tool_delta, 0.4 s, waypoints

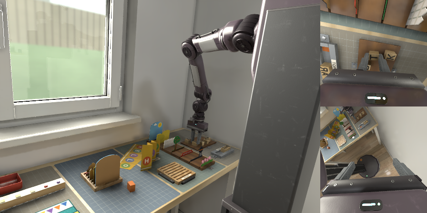R 741 16 653, -32 84 43, 93 19 32, 110. L 243 453 1143, 0 100 0, -76 0 65, 27. Base. Camera 486, 2 23 97, 100 -9 0

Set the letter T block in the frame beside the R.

R500499500500500500500 L500500488500500499489 B500500500
